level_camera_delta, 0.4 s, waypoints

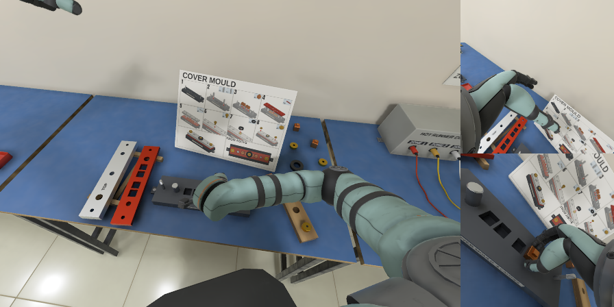R -19 540 281, 0 100 2, 12 -2 99, 30, tips 13 17 104, 19 60 105, 6 60 105. L -207 69 288, 61 52 60, 73 -7 -68, 81, tips 13 10 103, 18 -89 104, 3 -89 105. Base. Head -16 45. Camera 580, 2 77 63, 100 -3 0

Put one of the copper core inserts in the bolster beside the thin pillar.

R499495499502500500492t500504500i500496500m500495500 L500500500500500500500 B500500500
